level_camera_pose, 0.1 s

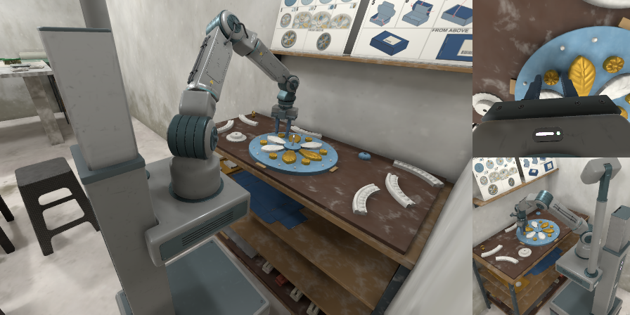R 226 403 979, 0 100 0, 89 0 -46, 39. Base. Camera 458, 1 49 87, 100 -2 0
R556601495500600500589500454039 B500500500

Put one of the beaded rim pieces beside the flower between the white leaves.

R558598500501600501591500458039
